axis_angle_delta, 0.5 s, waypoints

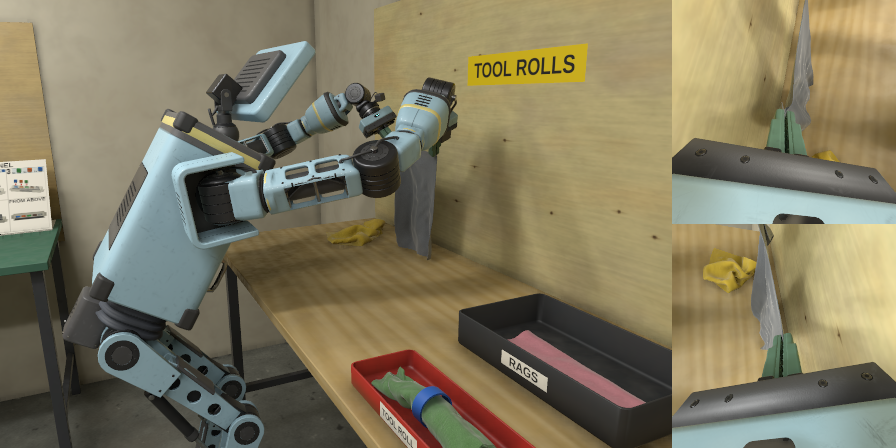R 682 -123 337, 34 59 -74, 91 0 42, 2. L 684 107 334, 33 -58 -75, -91 0 -41, 2. Base. Camera -137 -1403 501, 37 90 -24, 92 -38 -2

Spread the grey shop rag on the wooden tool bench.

right position: -2.2 0.0 -3.4; rotation: -0.79 0.45 -0.42 3.1; gripper: 0.2
left position: -2.3 0.0 -3.4; rotation: 0.79 0.46 0.39 3.3; gripper: 0.2
base: 0.0 0.0 0.0
